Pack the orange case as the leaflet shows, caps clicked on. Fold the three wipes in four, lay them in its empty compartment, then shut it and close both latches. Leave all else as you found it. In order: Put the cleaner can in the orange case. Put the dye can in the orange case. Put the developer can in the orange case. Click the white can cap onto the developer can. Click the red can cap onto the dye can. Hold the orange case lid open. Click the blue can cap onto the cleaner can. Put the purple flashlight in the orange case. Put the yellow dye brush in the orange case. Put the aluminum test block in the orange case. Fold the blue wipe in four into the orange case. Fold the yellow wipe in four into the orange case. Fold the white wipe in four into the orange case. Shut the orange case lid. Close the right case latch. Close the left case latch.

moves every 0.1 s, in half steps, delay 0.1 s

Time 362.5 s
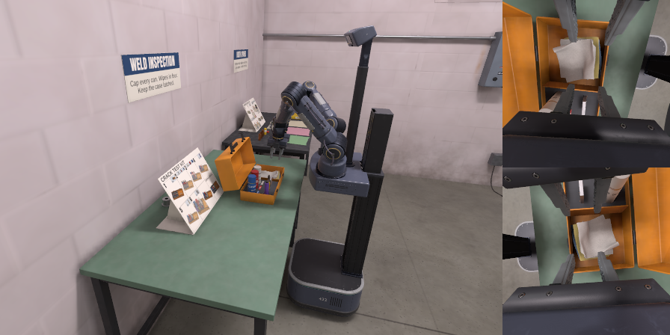C524 R541660665485593465403494525039e594572740 L535661645496599512597507475040e545554576

hold
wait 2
R501502498
hold
hold
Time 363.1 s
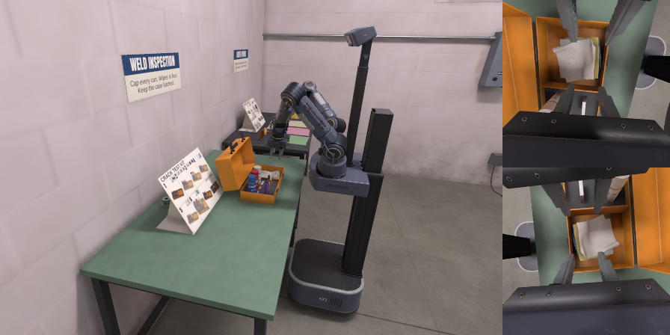C524 R541661665485593465403493525039e594572740 L535661645496599512597507475040e545555576

L503498499
hold
R498492516494500500513 L498480493499500502494
R491480548481502500500 L490450486
R485474571471502498525 L483428483500500500493
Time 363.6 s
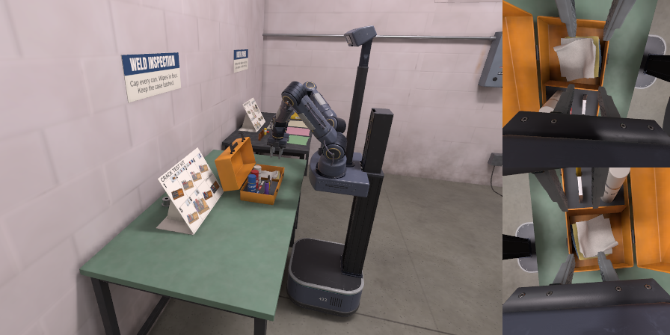C524 R540660668485591462403495526039e596573741 L535658644496599512597507475040e546554575

R481472576469502498500 L481424483
R475472570469502498525e548578549 L476424483
R471474564467504497500e535580540 L474424482500500500493
R465478556471502498507e512570526 L468428482498500499500
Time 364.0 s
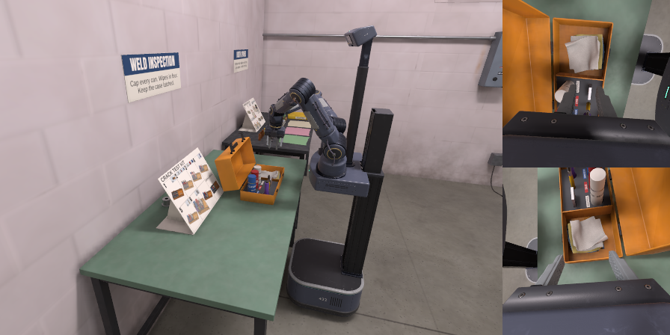C524 R535654684486580442404503528077e609587753 L530641641496599512597507475027e553549567

R455480550475502500500e492564516 L462428482492500497493
R445482540475502498506e474556508 L455430484489500496500
R441486534477502498500e458552500 L449432488489500496493
R436488530477502498507 L445432489491500497500
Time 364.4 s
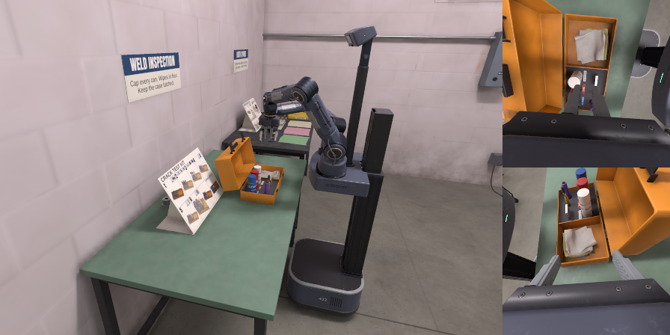C524 R524650695486567427405510528090e609601758 L521626637498600507597504475013e556548565

R435486528477504498500 L443430486490500499496
R434486525477504498506 L457446489492500499500
R436488526477502498500 L481476493496500499497
R437488522477502498507 L497494497498500499500
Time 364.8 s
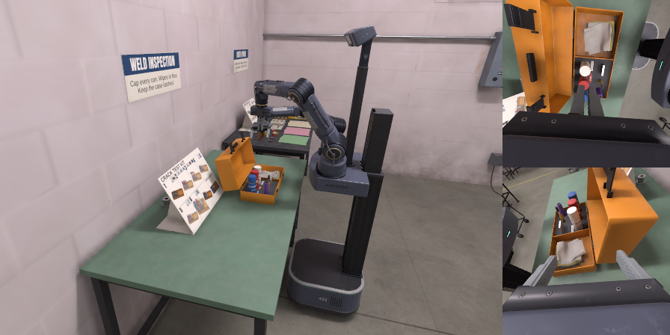C524 R509647701486553417405517527103e598611756 L510613635500600501597500475000e553549568

R439490517477502498500
R444492510481502500500
R448496503485502499500
R455498495488502498500
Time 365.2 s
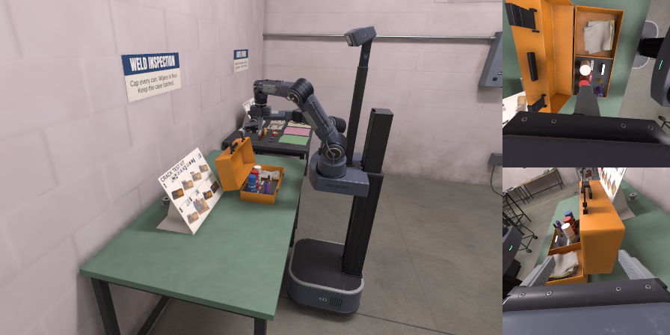C524 R496646705486540409406523525110e584618749 L510613635500600500597500475000e552550569

R458500487488502498500
R467502484492502499500
R484502484
R497502484
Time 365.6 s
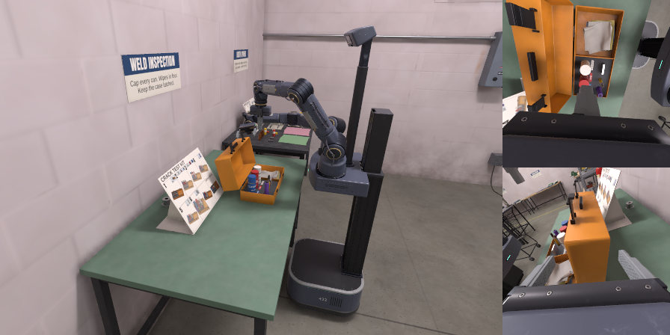C524 R488646703485533407406526524110e574622741 L510613635500600500597500475000e552550569

R499502485
R500502489
R500500494
hold
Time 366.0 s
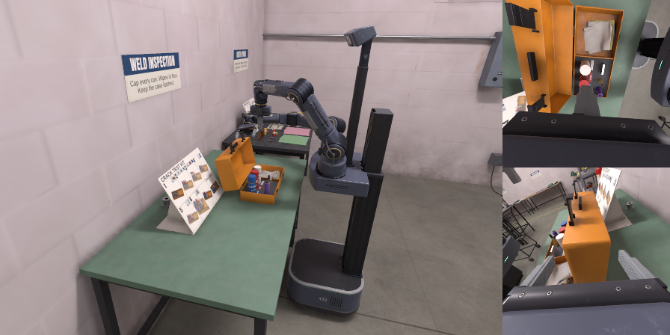C524 R487647700485533407406525524110e573622741 L510613635500600500597500475000e552550569

hold
hold
hold
R503496499
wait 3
R500500489
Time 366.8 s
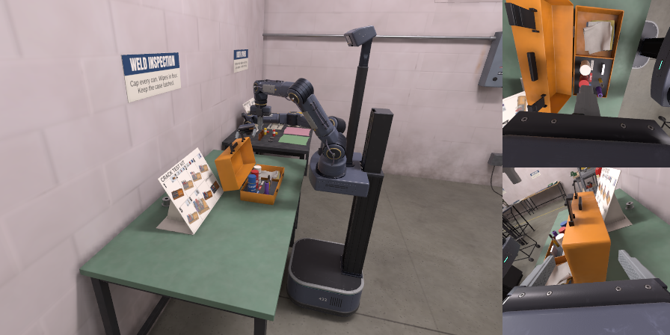C524 R487647700485533407406525524110e573622741 L510613635500600500597500475000e552550569

R498504482
R497504480
R496504482
R498504480
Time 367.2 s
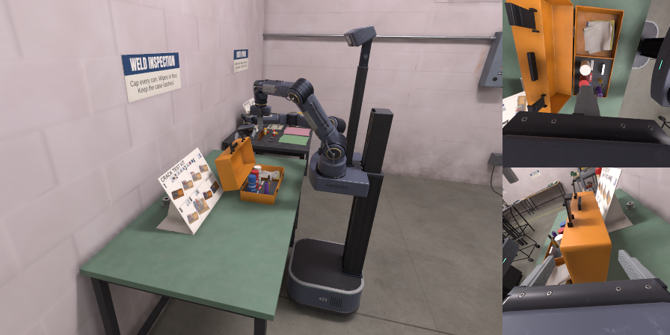C524 R486648697485533407406526524110e573623740 L510613635500600500597500475000e552550569

R499506478
R499506478e499514496
R498506476
R497506478
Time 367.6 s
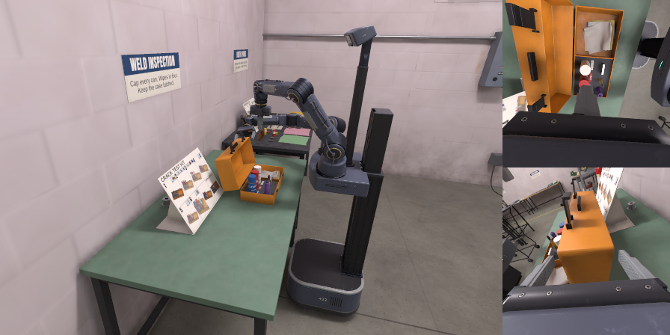C524 R486649693485533407406525524110e573624740 L510613635500600500597500475000e552549569

R499506478
R501502485
hold
hold
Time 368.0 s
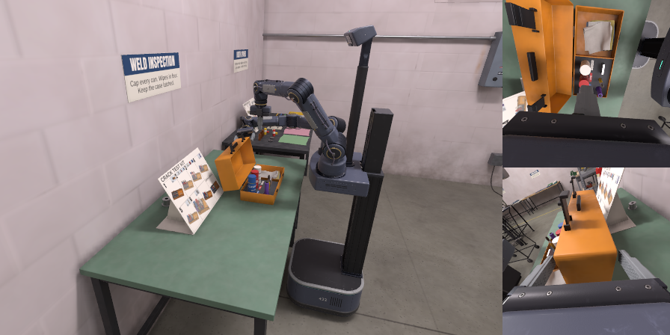C524 R485650689485533407406526524110e572625739 L510613635500600500597500475000e552549569

hold
R503498499499500502497
hold
hold
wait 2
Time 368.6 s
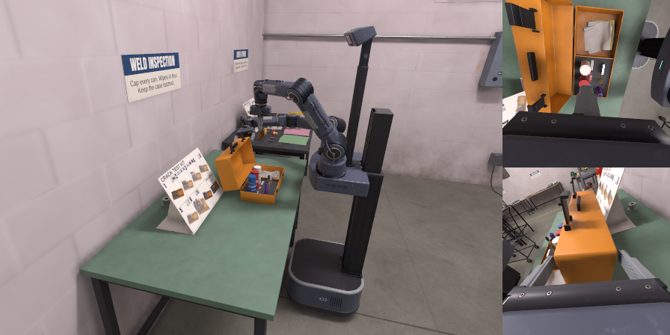C524 R485650689485533407406525524110e572626739 L510613635500600500597500475000e552549569

R503498499500500500497
hold
R503498499500500500497
hold
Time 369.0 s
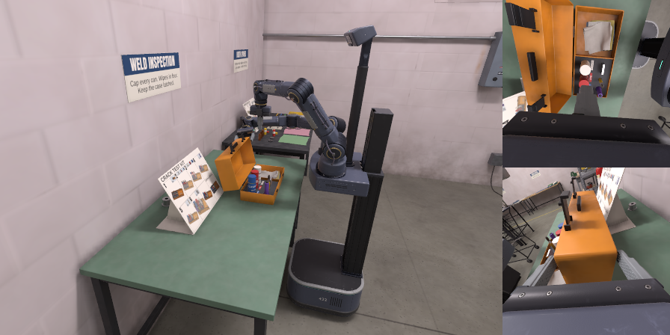C524 R485650689485533407406525524104e572626740 L510613635500600500597500475000e552549569

R501498498500500500497
hold
R503498497500500500497
hold
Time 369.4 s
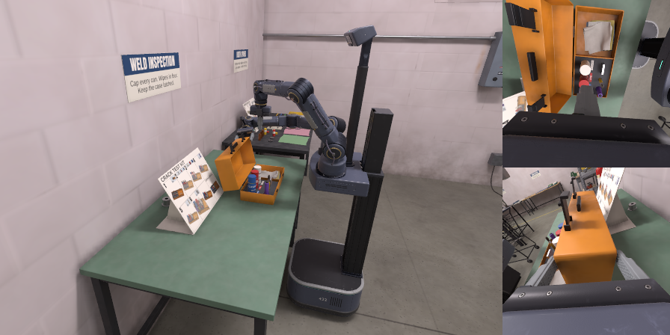C524 R485650689485533407406525524098e572626739 L510613635500600500597500475000e552549569

R503498499500500500497
hold
hold
R503498499500500500497
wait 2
R515492495503500510500
R529486491506500519500
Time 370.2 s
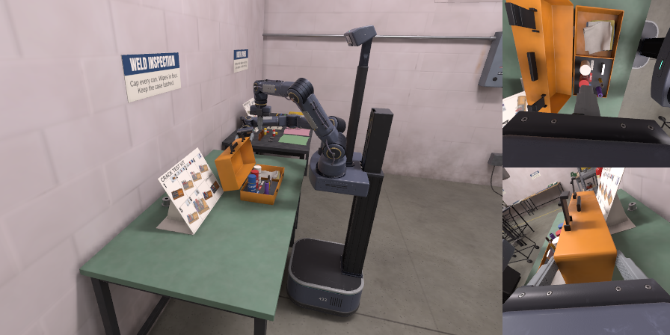C524 R485650689484533407406525524095e572626739 L510613635500600500597500475000e552549569

R535484491507500524500
R535486491507500522500
R535488491507500522500
R536488489507500522500 L501500498
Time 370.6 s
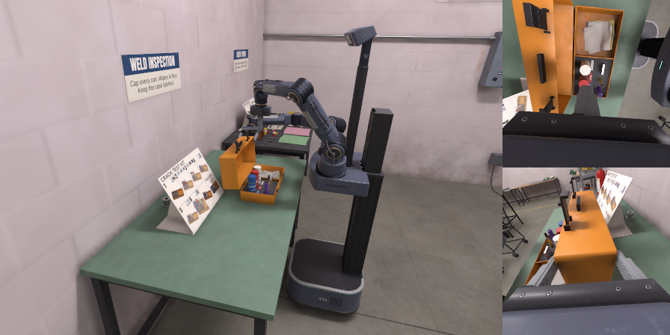C524 R492647688478534409404507526095e581625747 L510613635500600500597500475000e552549569

R538490490507498524500
R538492490505498521500
R538494490507498522500
R538496490507498522500
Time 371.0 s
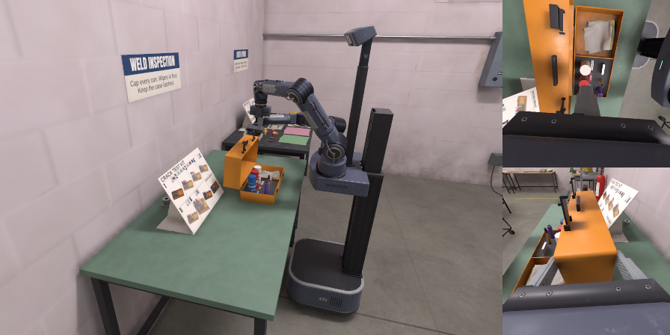C524 R499645686472534410404489526095e591625752 L510613635500600500597500475000e552549569

R538498490505498521500
R538500490507498522500
R538502490507498522500
R538504490507498522500
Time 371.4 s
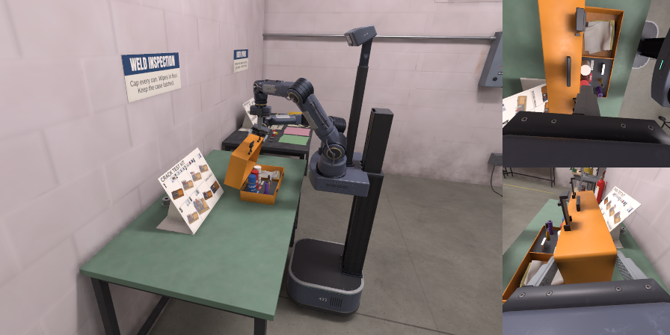C524 R506644684466533412407472525095e600626756 L510613635500600500597500475000e552549569

R536506489507498522500
R535506491508498520500e536522506
R535508491508500520500
R536510489507498522500
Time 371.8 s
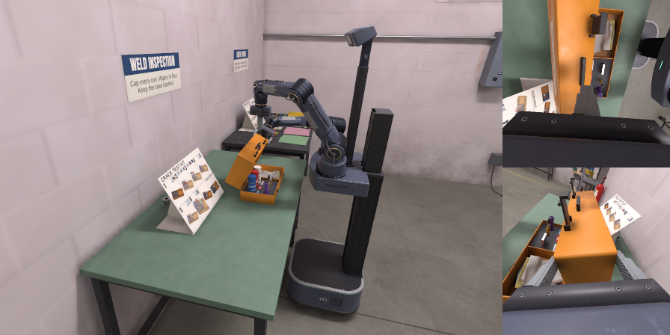C524 R514645682461530413413456523095e609630758 L510613635500600500597500475000e552550569

R535512491507498522500
R535514491507500522500
R533516491508500520500
R531516492508500520500
